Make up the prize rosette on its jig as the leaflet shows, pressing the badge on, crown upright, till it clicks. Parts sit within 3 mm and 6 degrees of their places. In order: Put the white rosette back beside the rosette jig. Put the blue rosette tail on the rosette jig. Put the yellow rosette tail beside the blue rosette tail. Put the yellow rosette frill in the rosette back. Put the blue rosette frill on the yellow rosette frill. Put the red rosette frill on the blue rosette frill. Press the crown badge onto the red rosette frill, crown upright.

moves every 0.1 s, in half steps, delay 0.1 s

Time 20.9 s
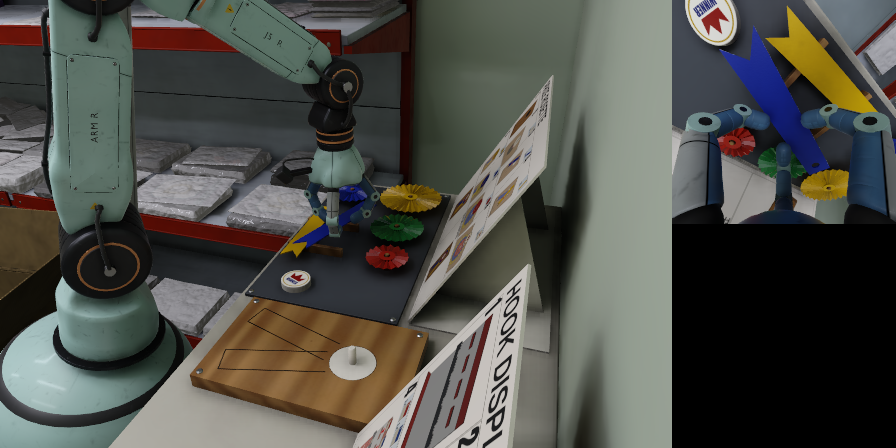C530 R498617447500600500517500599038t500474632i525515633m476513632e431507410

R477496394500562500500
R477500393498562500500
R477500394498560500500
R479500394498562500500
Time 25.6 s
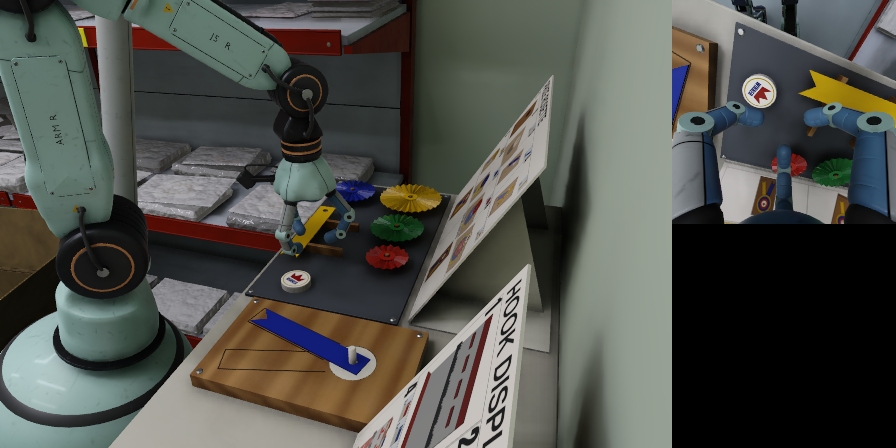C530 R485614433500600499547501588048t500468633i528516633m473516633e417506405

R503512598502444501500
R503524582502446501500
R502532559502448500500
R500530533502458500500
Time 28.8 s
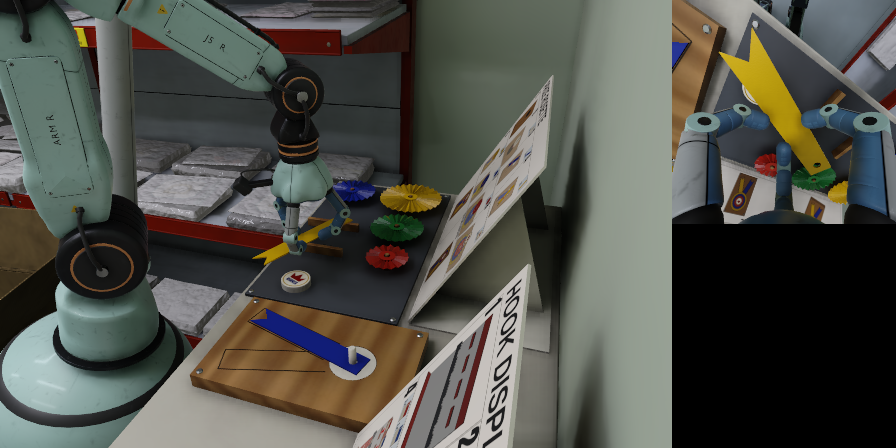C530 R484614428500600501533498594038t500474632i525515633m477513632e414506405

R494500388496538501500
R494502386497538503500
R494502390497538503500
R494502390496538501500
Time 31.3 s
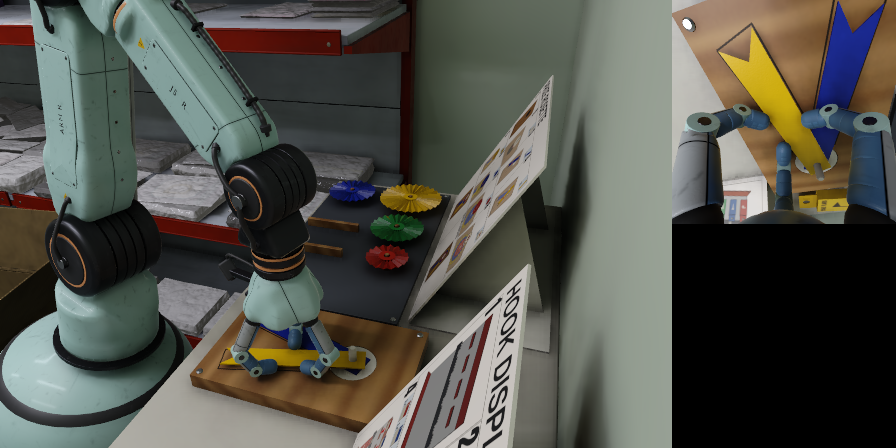C530 R482624372500600500590500543038t500474632i525515633m478513632e427507413

Rm501500500
R500502500t500498500i500499499m498501500
Rt500495501i502501500m496503501
Rt500494501i503501500m495503501
hold
Rt500498500
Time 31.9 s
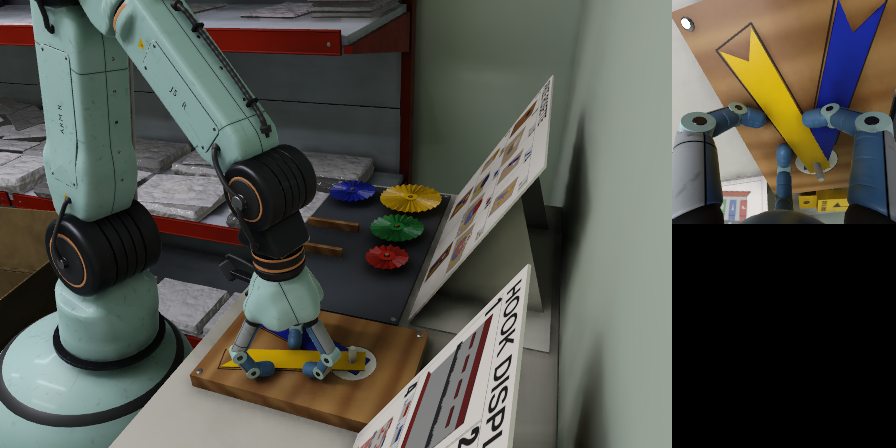C530 R482624372500600500590500543045t500469633i527515633m474515632e428507413

R500498500
R500488500
R500476502500502500500
R506462517
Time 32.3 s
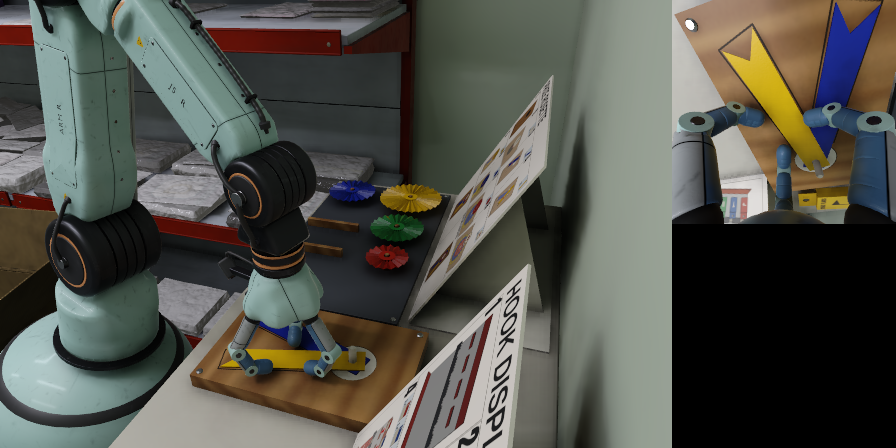C530 R482623372500600500591500542047t500468633i528516633m473516632e427507413

R515456538500504500500
R529466563500504500500
R541482587500504500500
R546492600500504500500
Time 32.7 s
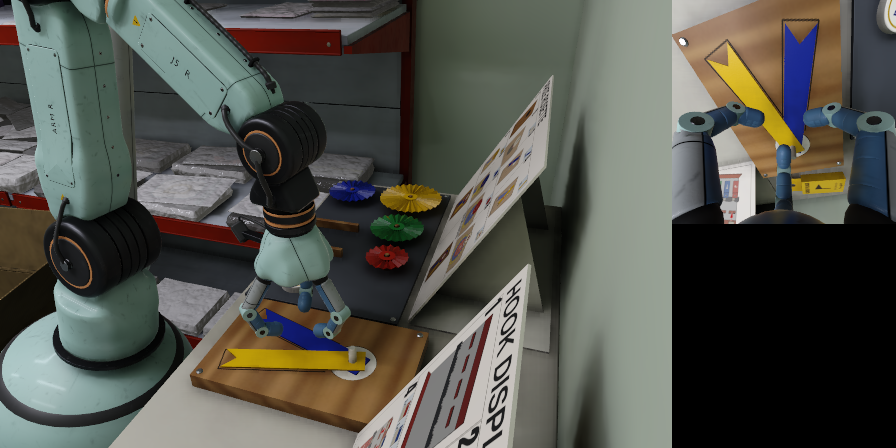C530 R486615382500600500592500540047t500468633i528516633m473516632e420506416

R547498604502504500500
R547500602504504499500
R547500604504504499500
R547502604502504500500
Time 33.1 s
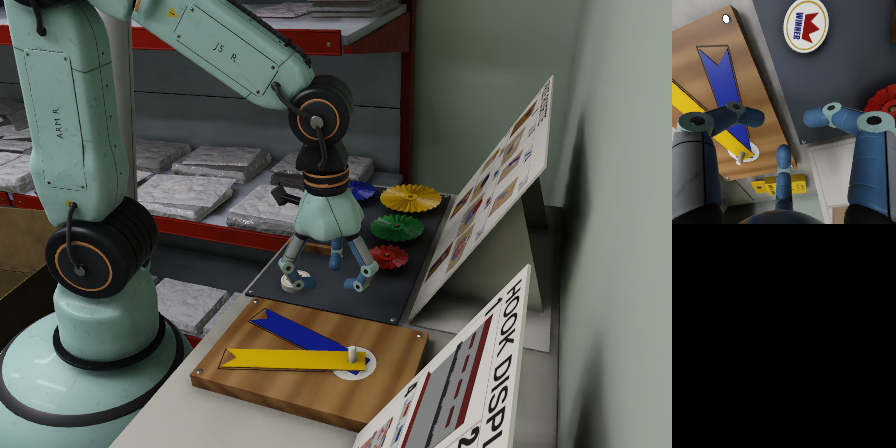C530 R496614405500600499593501537047t500468633i528516633m473516632e421506411

R549502603502506500500
R549502601
R547500602504504499500
R547500604503504497500
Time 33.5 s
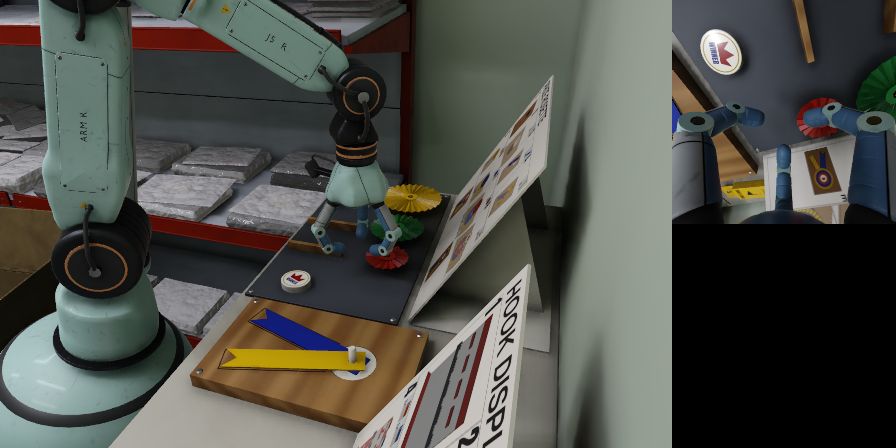C530 R506614427499600499594501534047t500468633i528516633m473516632e432508410

R547502604503504497500
R547502602502504500500
R547502604502504500500
R547502602502504500500
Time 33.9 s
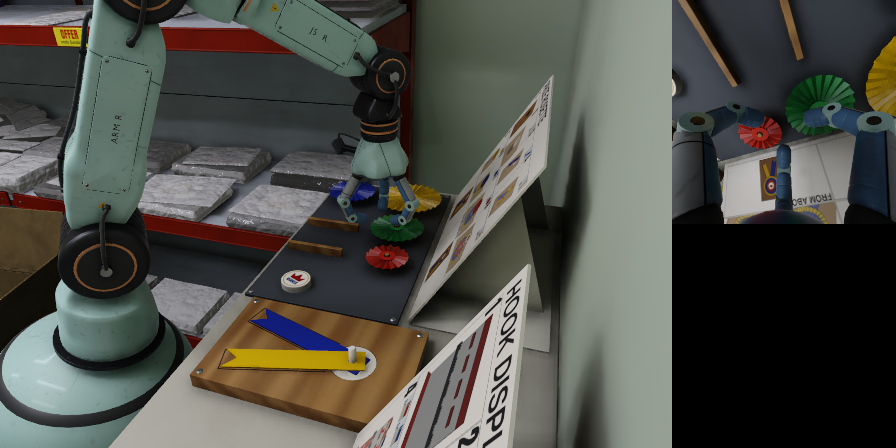C530 R516614450500600499595501531047t500468633i528516633m473516632e444511416

R549502603502504500500
R549502601502504500500
R546502598504504499500
R540502589504506499500
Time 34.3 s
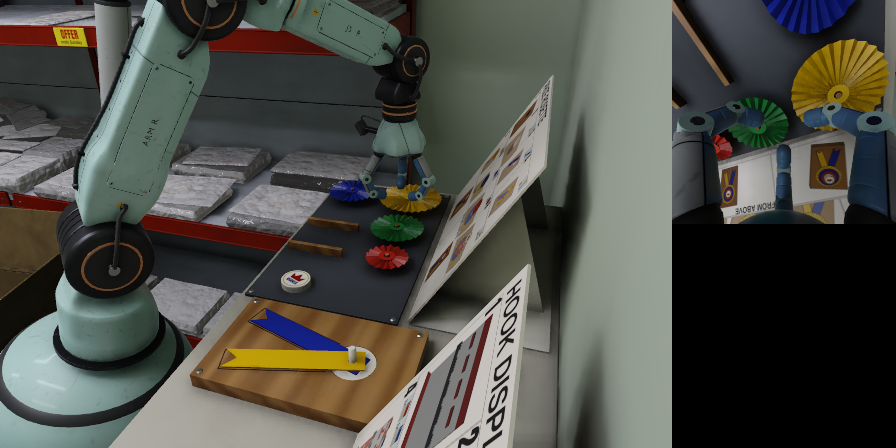C530 R527614472499600499596501528047t500468633i528516633m473516632e457518427

R534504572
R524508548501502498500
R512510524500502500500
R504508509
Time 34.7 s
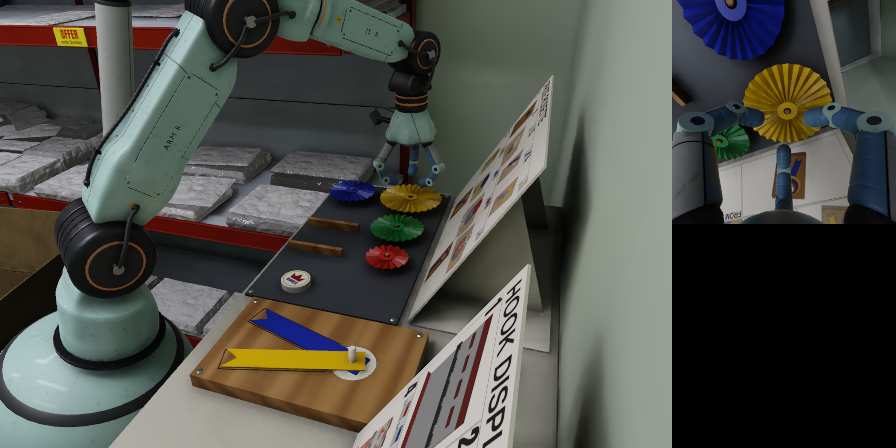C530 R533615486500600500597500525047t500468633i528516633m473516632e465526436

hold
hold
hold
hold
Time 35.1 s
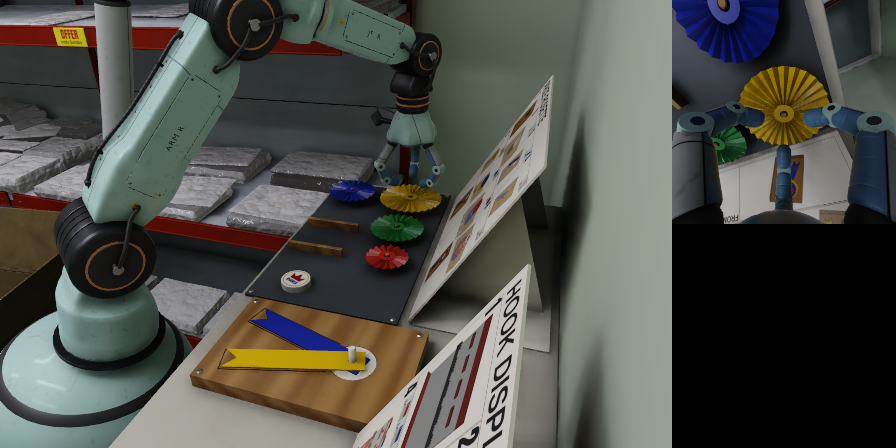C530 R533616486499600500597501525047t500468633i528516633m473516632e466527437

Rt500494505i505503505m495503505
Rt500479513i519511513m481511513
Rt500461515i529517515m470517515
Rt500460509i534520509m466520509
Rt500471501
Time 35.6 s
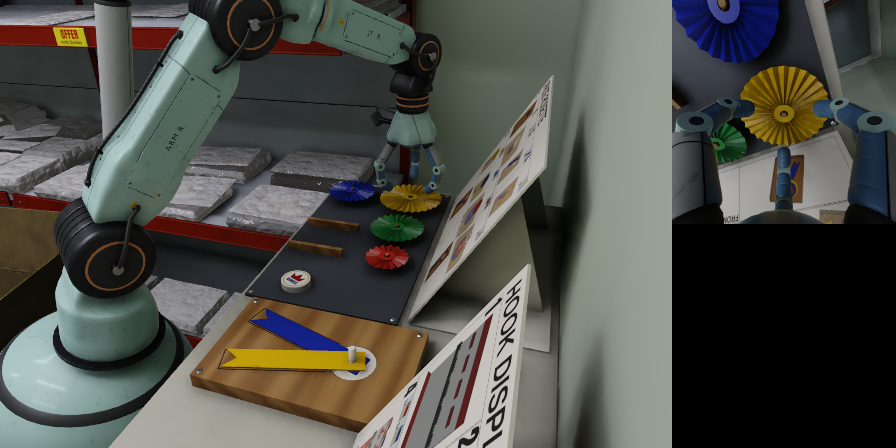C530 R533616486499600500597501525086t500448646i544525645m456525645e466527437

Rt500485498i515509499m485509499
Ri507504498
Rt500498499m496502499
R500502500t500506500i497498499m503498499
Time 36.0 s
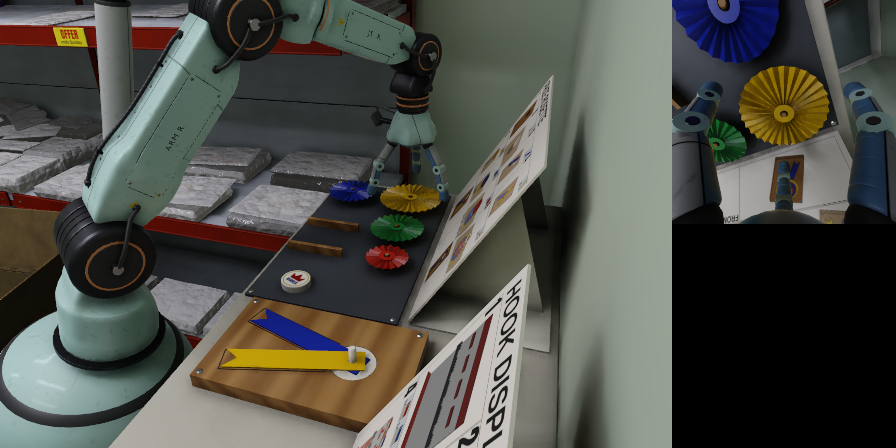C530 R533616486499600500597501525142t500418647i570540647m430540647e466527437

R500518500i496498500m504498500
R500532498t500506500i496498500m504498500
R500530498t500504500i496498500m504498500
R500520500501500498500i496498500m504498500
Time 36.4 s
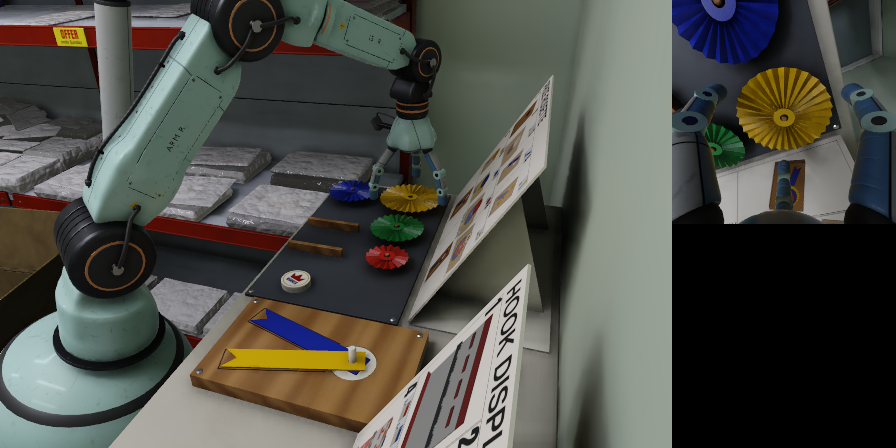C530 R533620486499600500597501525137t500424647i566538647m433539647e467528438

R500510500t500502500i496498500m503498500
R500502500500500500500t500502500i496498500m503498500
Rt500502500i496498500m503498500
Rt500503500i496498500m503498500
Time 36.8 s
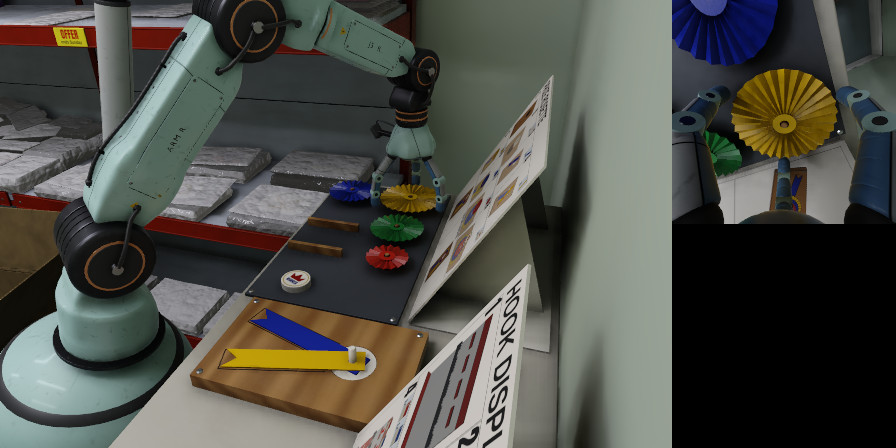C530 R533622486500600500597500525127t500428647i561536647m438536647e467528438

Rt500503500i496498500m503498500
Rt500503500i496498500m503498500
Rt500503500i496498500m503498500
R500498500t500501500i497498500
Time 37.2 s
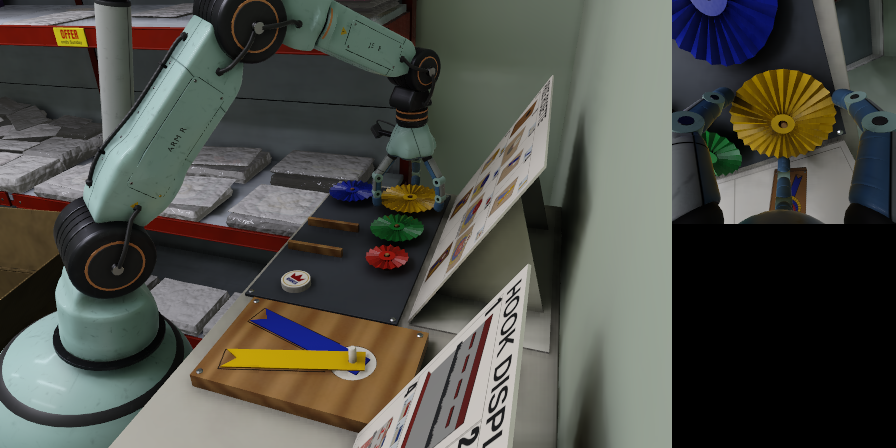C530 R533622486500600500597500525120t500431647i557533647m441534647e467528438

R500490500t500504501i493495501m507496501
R500478498500498500500t500508501i488493501m512493501
R495460487500494500500t500509501
R490450467500492500500m511494502
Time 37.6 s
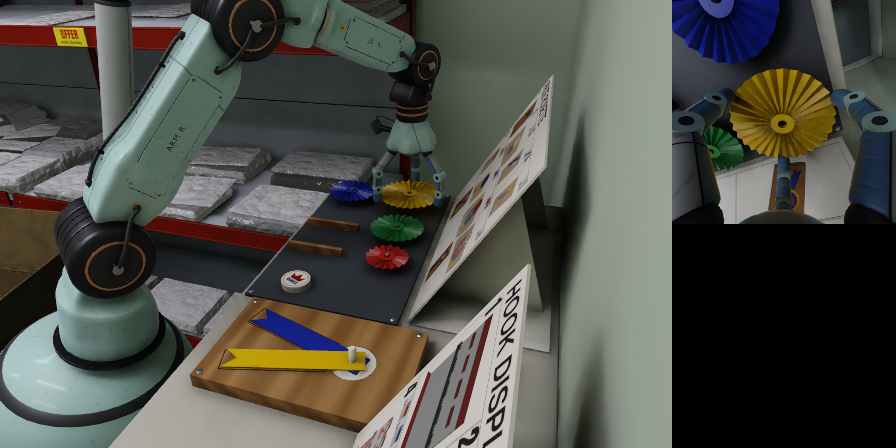C530 R533619486500600500597500526117t500432647i556532647m442533647e467528437

R483458438500492500500
R475472413500492500500
R472486400500492500500i488493501m512494501
R469496396498492500500
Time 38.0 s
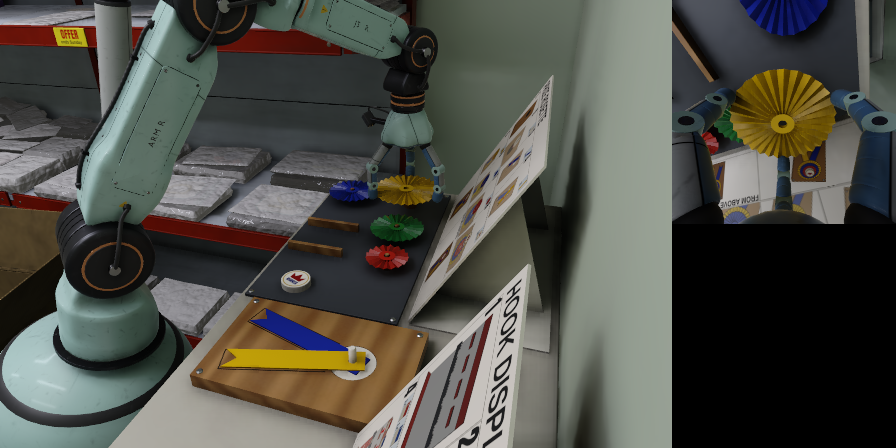C530 R529611471501600501595499532117t500432647i556533647m442533647e460520429

R469500396498492500500
R472500398499492502500
R472500398499492502500
R472502398498492500500
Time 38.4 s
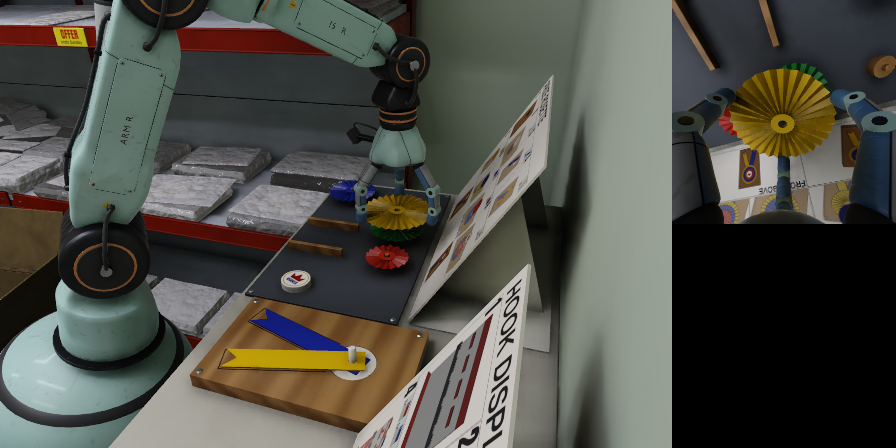C530 R522611448500600501593499538117t500432647i556533647m443533647e449513418

R469500396498492500500
R470500398498492500500
R472500398498492500500
R472500398498492500500
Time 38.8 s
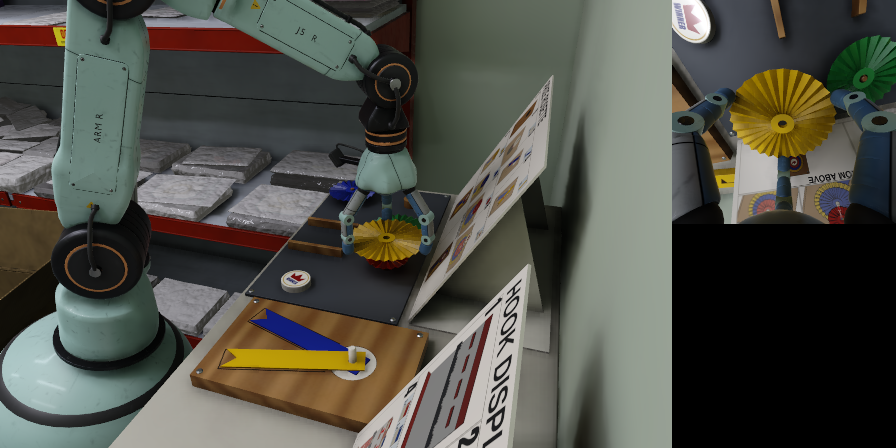C530 R517611428501600501590499543117t500432647i556533647m443533647e439509412

R471500396496492501500
R471500394497492503500
R471500396499490502500
R471502396498490500500
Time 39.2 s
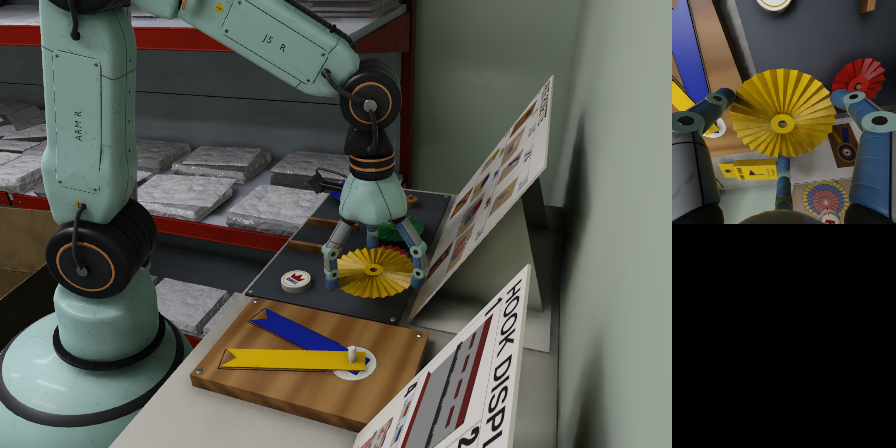C530 R510611403500600501587499549117t500432647i556533647m443533647e433508410

R471502396498492500500
R473502402498492500500
R477508411496492501500
R481512430496494501500
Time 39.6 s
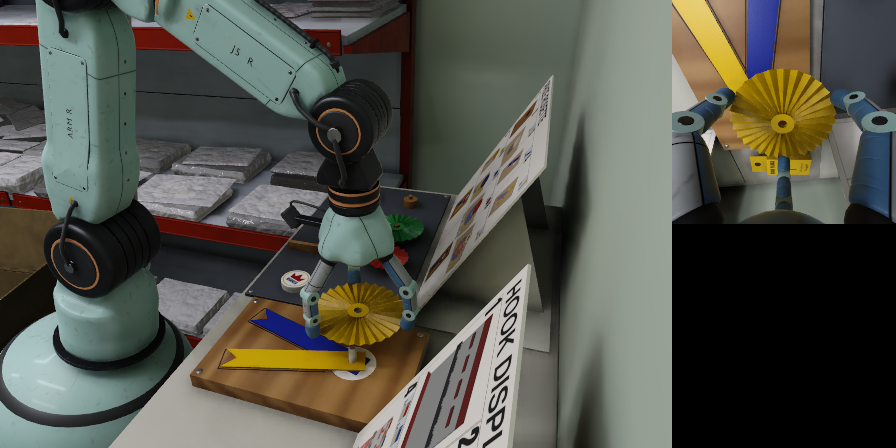C530 R503611381501600502584499555117t500432647i556533647m443533647e432508410

R490518457498494500500
R495520481
R499512494499498502500
hold
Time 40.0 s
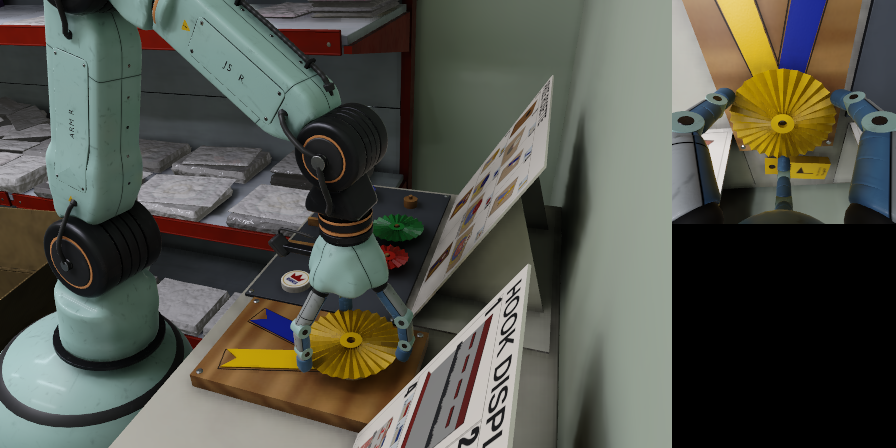C530 R501615373500600501582499558117t500432647i556533647m443533647e434508409

hold
R504504499
R504506499
R504512499
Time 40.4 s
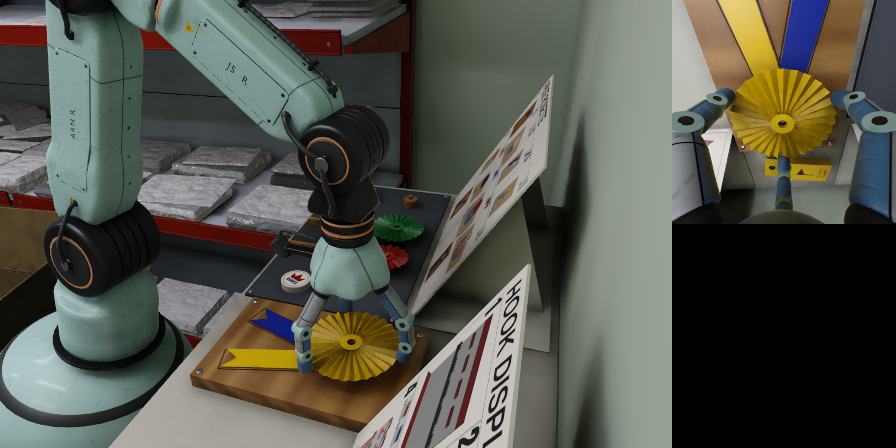C530 R502615373500600501581500558117t500432647i556533647m443533647e435508408

R500516500
R500520500
R500520500500500498500
R500516500
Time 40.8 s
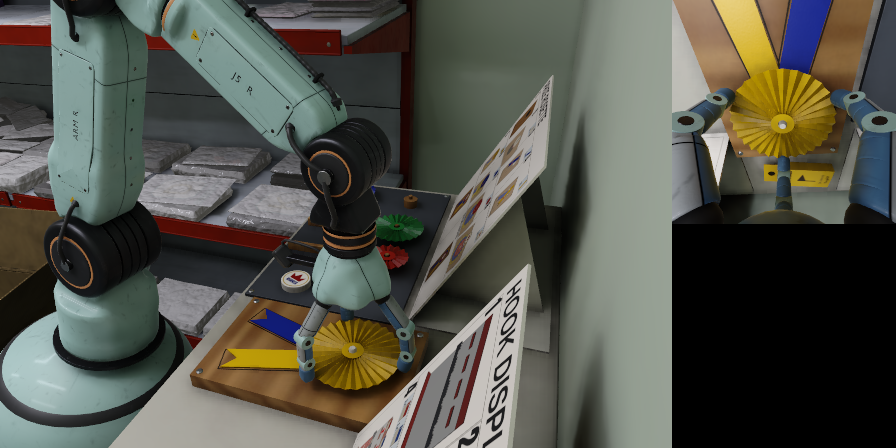C530 R502619373500600501581500558117t500432647i556533647m443533647e437509407

R500510500
R500506500
hold
hold
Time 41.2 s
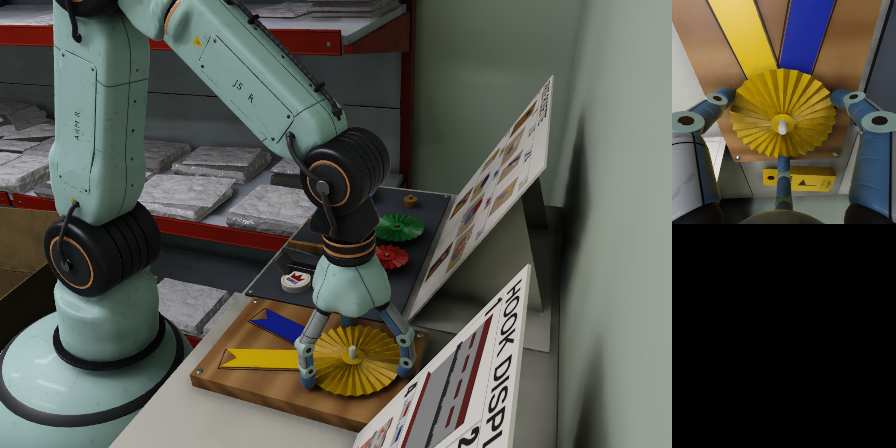C530 R502621373500600500581500558117t500432647i556533647m443533647e438509407

hold
Rt500504501i494496501m505497501
R500502500t500501500i500500501m500500501
Rt500498500i502501500m498501500
Rt500496500i503502500m497502500
Rt500490500i510506500m491505500
Rt500490500i513507500m488507500
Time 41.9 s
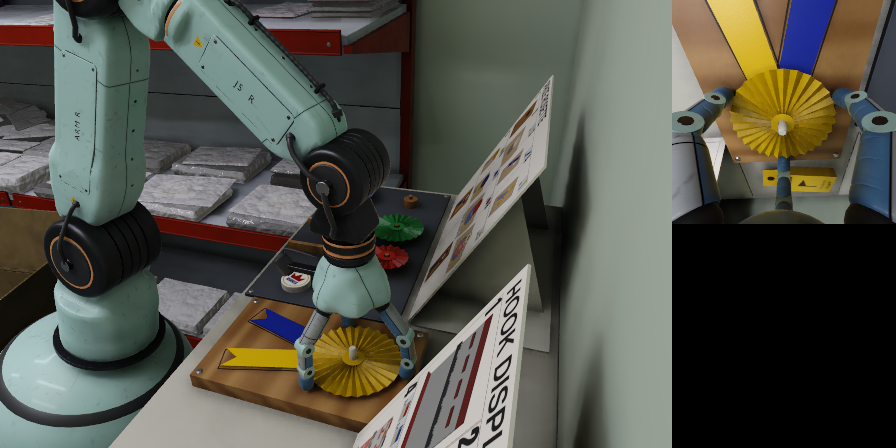C530 R502621373500600500581500558123t500429647i559534647m440534647e438509407

Rt500492500i509505500m492505500
hold
hold
R500490500t500506500i495497500m505497500
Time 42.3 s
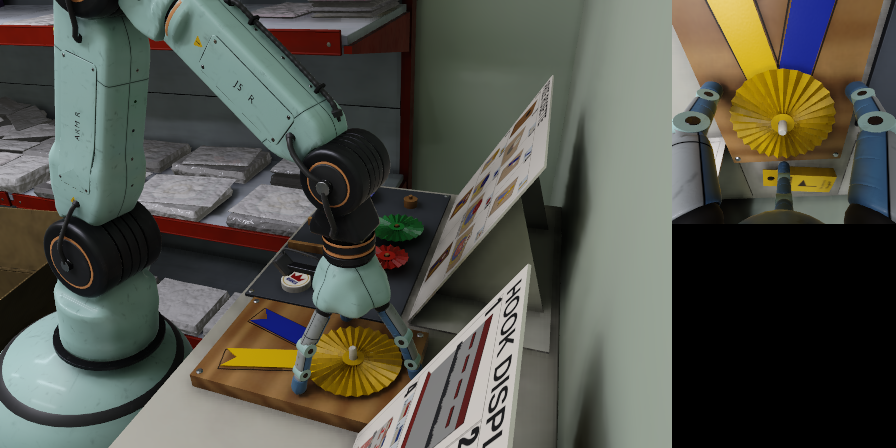C530 R502621373500600500581500558142t500419647i570540647m429541647e438509407

R500478502t500512500i490494500m510494500
R499462513500498500500i490495499m509495499
R501454529t500509499i491495499m508496499
R502462559t500506499i497498499m502499499
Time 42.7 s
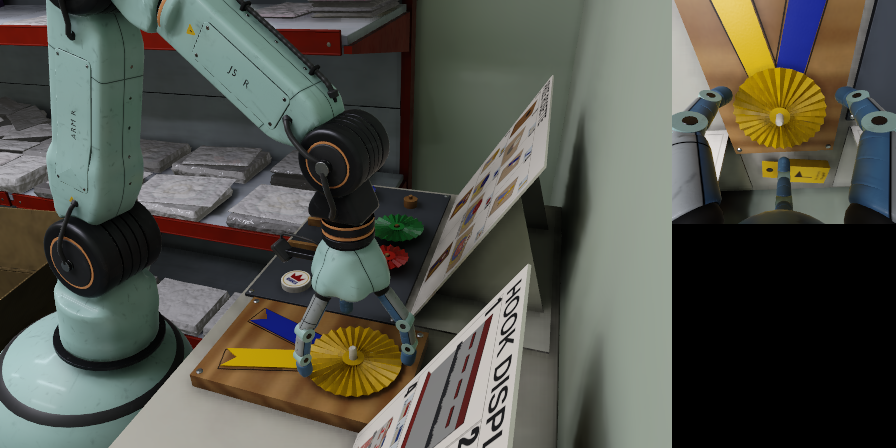C530 R502615375500600500581499559123t500430647i560535647m439535647e435508408

R502476588t500505500i497498500m503498500
R501490600500498500500t500496500i497498500
R503498606t500499501i491495501m509495501
R502500604t500498500i498499501m501500500
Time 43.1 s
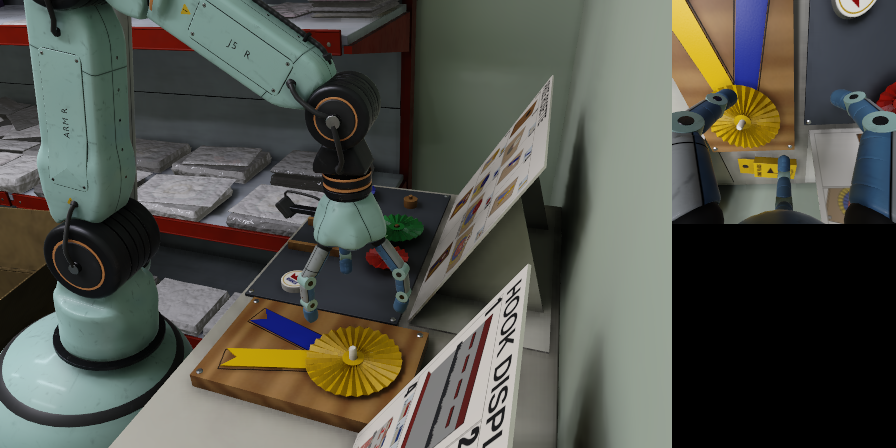C530 R502611394500600499580500559116t500433647i555532646m443533647e427507411

R503500606504498501500t500506500i495497501m505497500
R503500606t500503499i504502499m498501499
R503500608502498500500i503502499
R502500604
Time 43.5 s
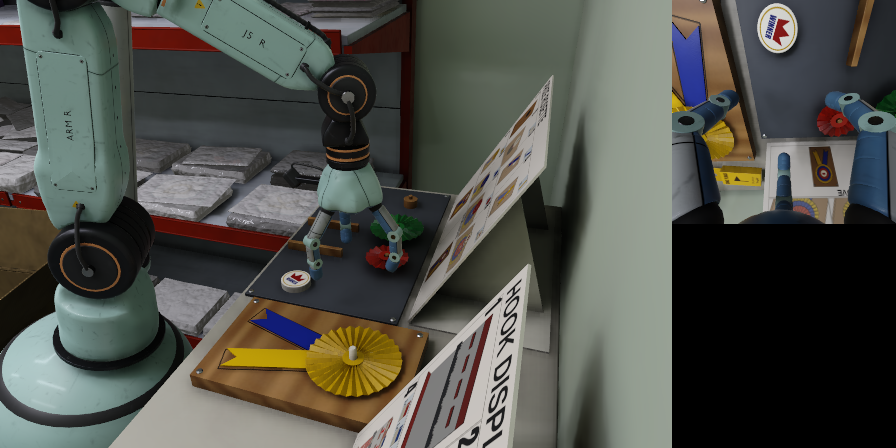C530 R502611417500600500580500560108t500436647i553530647m447531647e426507410

R503500606
R503502608
R504502610504498499500
R503502606
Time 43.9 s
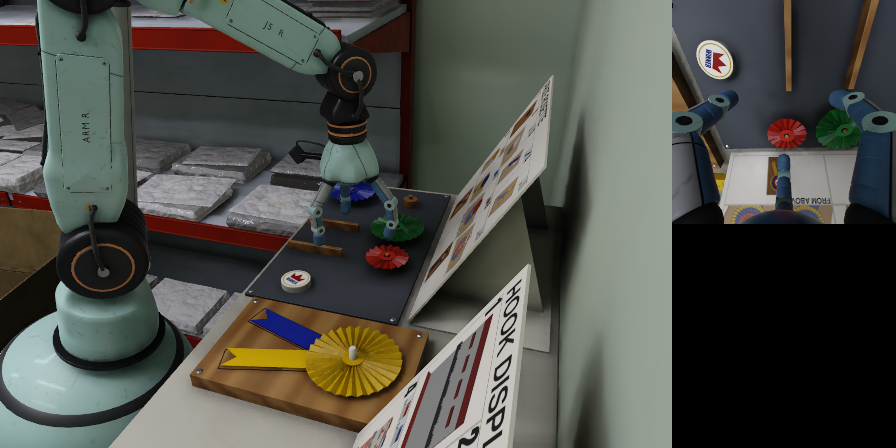C530 R503611440500600499579500561112t500436646i555532646m445532646e430507410

R504500604
R505500606502498501500
R503502606
R503502606502498500500
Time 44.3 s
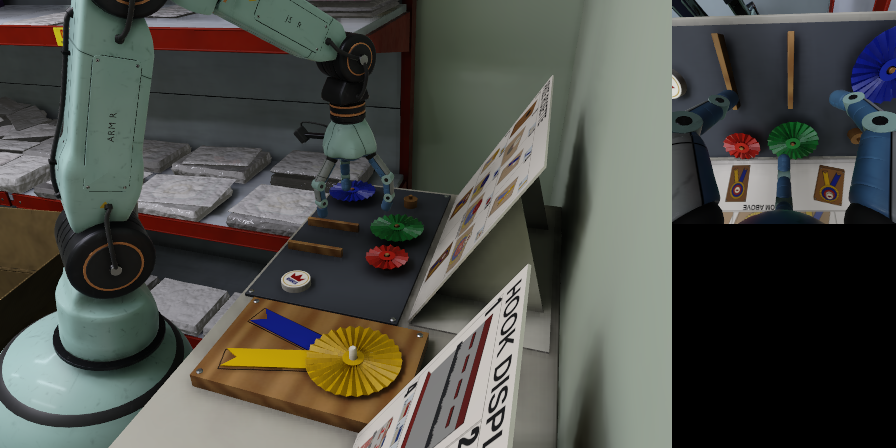C530 R503611463500600499578500562112t500436646i555532646m445532646e439509415

R503502606
R503504606
R503510600502498501500
R502520586
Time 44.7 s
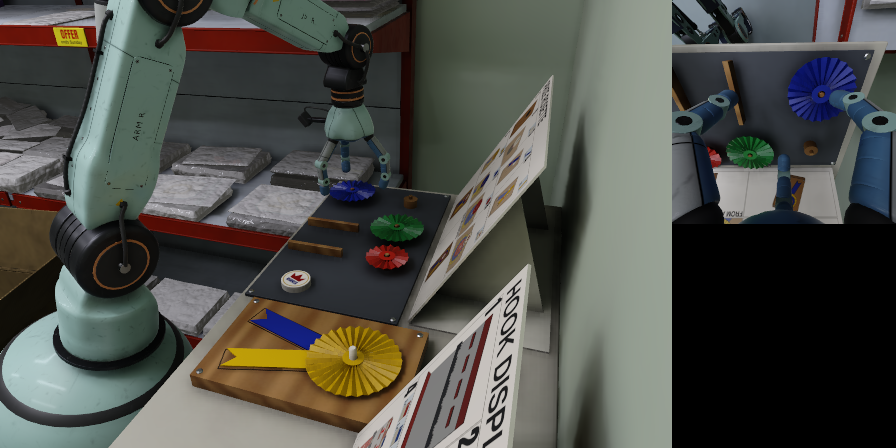C530 R503611486500600499578500563112t500436646i555532646m445532646e447514426

R503528563502498500500
R502528534
R501524514
R500514502
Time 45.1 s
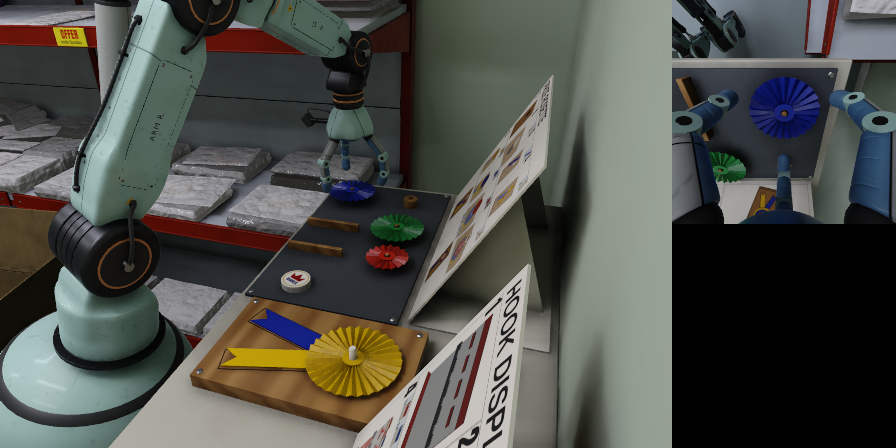C530 R504617497500600500577500564112t500436646i555532646m445532646e452518436

R500506500502500500500
hold
hold
R501512498t500506500i495497500m505497500
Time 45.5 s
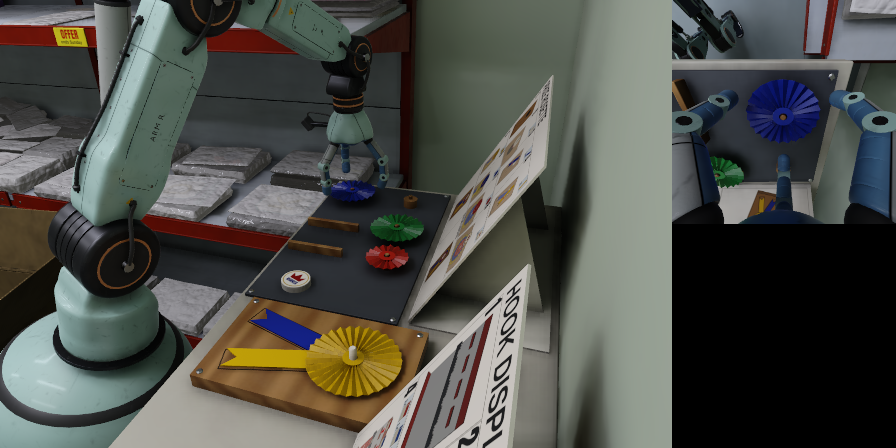C530 R504618497500600500577500564112t500436646i555532646m445532646e453519436

R501524496
R500524498i495497500m505497500
R500514500i495497500m505497500
R500506500t500501500i495497500m505497500
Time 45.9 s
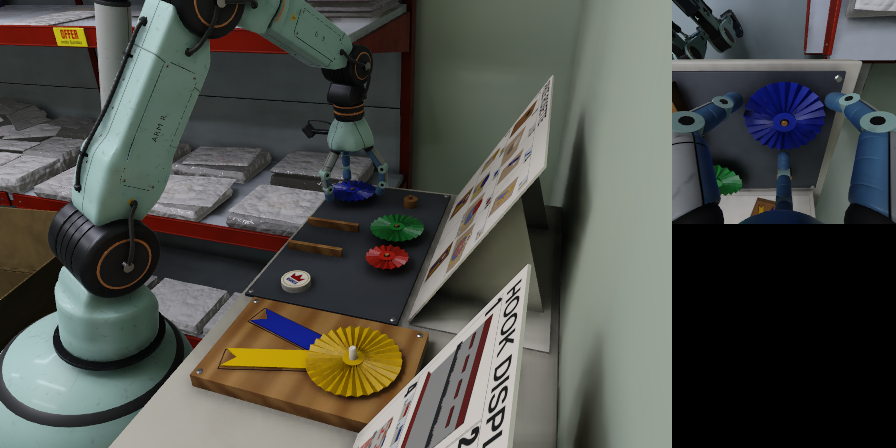C530 R504622497500600500577500564101t500441646i550529646m450529646e454519437

Rt500502500i495497500m505497500
Rt500503500i499500500m501500500
Rt500504500
R500498500t500501500i497498500m503498500
R500488500t500504500i492495500m508495500
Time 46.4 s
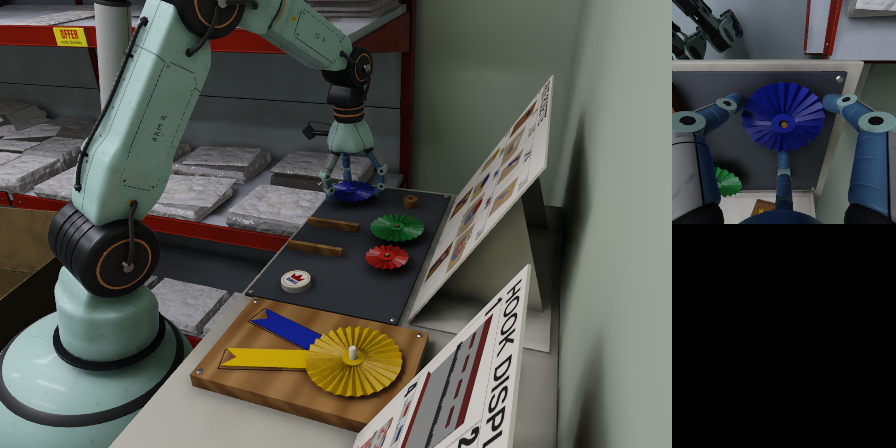C530 R504622497500600500577500564096t500444646i548528646m452528646e454520437

R500476498t500507500i487492499m513492499
R500460482500498500500t500509500i486492499m513492499
R499450461
R498458431m512494499
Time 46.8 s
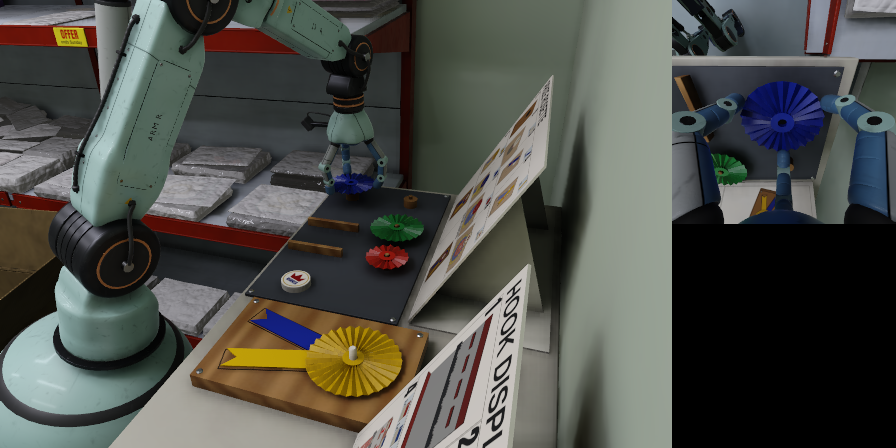C530 R504616494500600501577499564093t500443646i546527646m454526646e452518434

R498474404t500510500i488493499
R497488392498498500500
R497496385
R498500387498498500500
